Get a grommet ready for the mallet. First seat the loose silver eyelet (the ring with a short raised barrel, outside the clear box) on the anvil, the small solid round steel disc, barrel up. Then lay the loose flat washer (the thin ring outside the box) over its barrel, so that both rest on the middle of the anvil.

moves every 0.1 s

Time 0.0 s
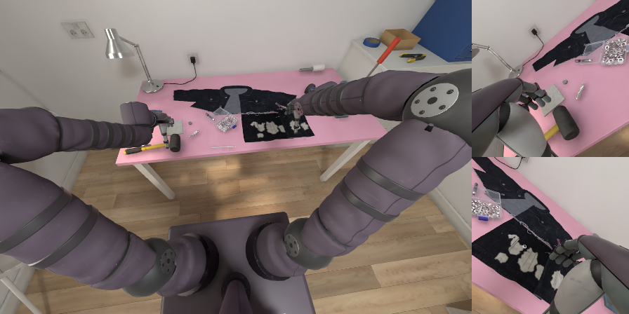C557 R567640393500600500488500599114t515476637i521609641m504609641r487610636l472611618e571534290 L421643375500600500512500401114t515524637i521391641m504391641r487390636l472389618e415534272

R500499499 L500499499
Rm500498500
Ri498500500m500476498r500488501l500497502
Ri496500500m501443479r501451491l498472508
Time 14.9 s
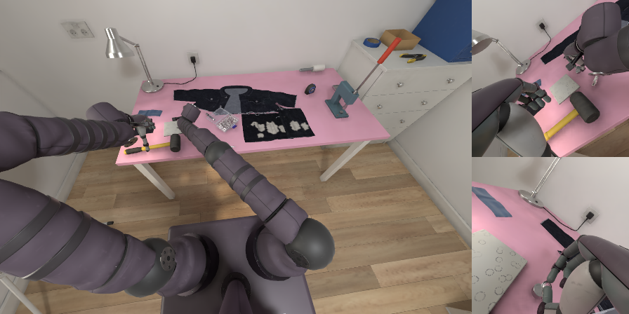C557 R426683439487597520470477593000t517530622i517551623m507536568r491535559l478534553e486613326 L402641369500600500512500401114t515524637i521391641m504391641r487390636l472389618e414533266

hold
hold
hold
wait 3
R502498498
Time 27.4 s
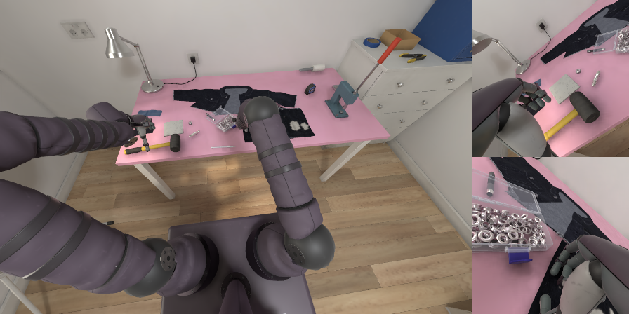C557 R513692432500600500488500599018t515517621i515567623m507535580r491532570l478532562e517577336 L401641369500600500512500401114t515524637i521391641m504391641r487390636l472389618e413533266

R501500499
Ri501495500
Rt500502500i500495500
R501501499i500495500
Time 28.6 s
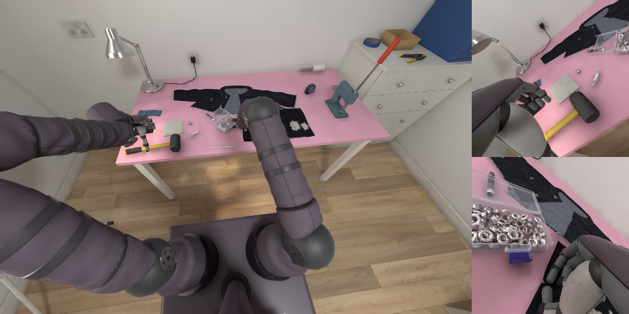C557 R513692432500600500488500599000t517530621i518549622m507535580r491532570l478532562e517577336 L401641369500600500512500401114t515524637i521391641m504391641r487390636l472389618e413533266

Rt500504500i500496501
Rt500504500i500496501
R501501499t500504500i500495500
Rt500502500i500500499
R501501499t500504498i501496497m500500499
Rt501508496i502492495m500500496r500501497l500501497
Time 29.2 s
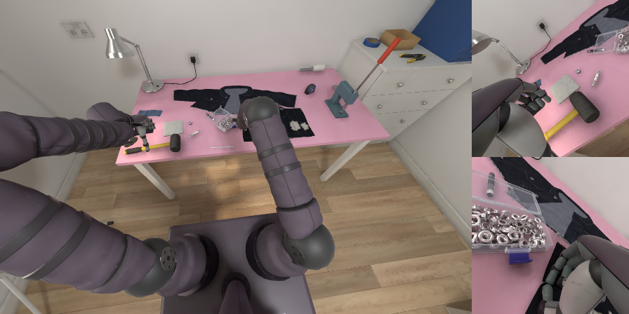C557 R513692432500600500488500599000t517532622i518547623m507535580r491532570l478532562e517577336 L401641369500600500512500401114t515524637i521391641m504391641r487390636l472389618e413533266

R501500499t501510495i502489494r500500496
Rt501510496m500500496r500500496l500500497
Rm500500496r500501496l500501497
Rm500500496
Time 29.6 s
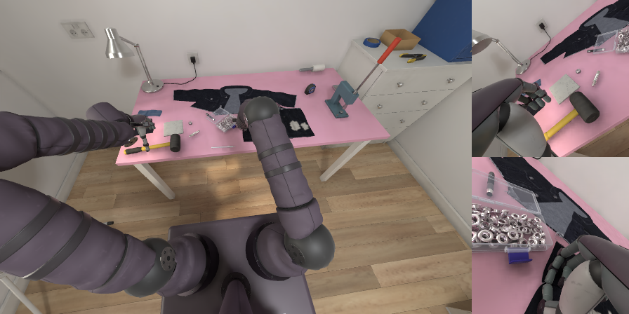C557 R513692432500600500488500599000t518532621i519546623m507535574r491533565l478533558e517577336 L401641369500600500512500401114t515524637i521391641m504391641r487390636l472389618e413533266

Rm500500496r500501497l500501497
Rm500500496r500501497l500501497
Rm500500496r500501497
Rm500501497r500501497l500501497
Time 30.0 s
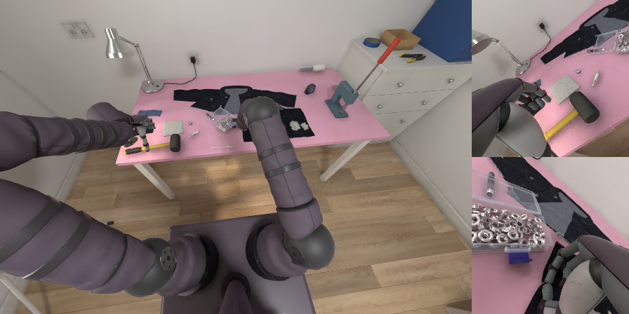C557 R513692432500600500488500599000t518532621i519546623m507535569r491534560l478534554e517577336 L401641369500600500512500401114t515524637i521391641m504391641r487390636l472389618e413533266

R501501499m500501498r500501497
Rm500502498r500502498l499501498
R501500499
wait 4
R501497499
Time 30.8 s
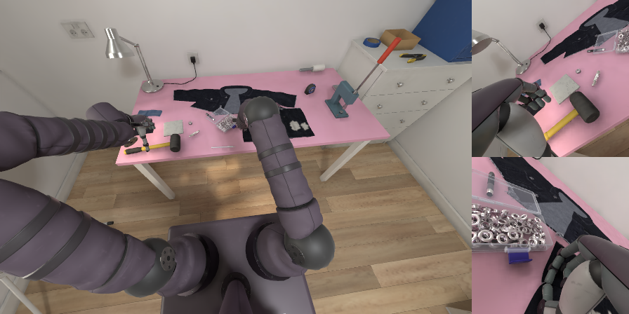C557 R513692432500600500488500599000t518532621i519546623m507537566r491537558l477536552e517577336 L401641369500600500512500401114t515524637i521391641m504391641r487390636l472389618e413533266

R501493499
R504484500
R509474500
R517464501
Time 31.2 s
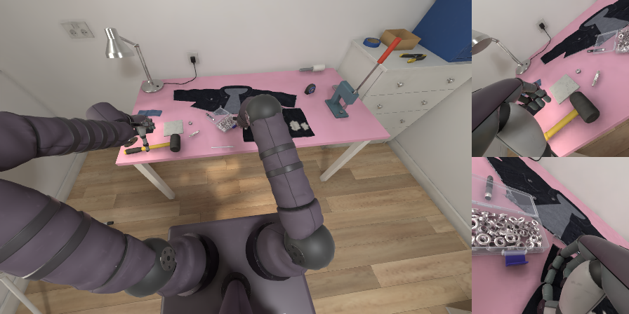C557 R514688432500600500488500599000t517532622i519546623m507537566r491537558l477536552e519574335 L401641369500600500512500401114t515524637i521391641m504391641r487390636l472389618e413533266

R523458501
R529455502
R533457502
R537460502
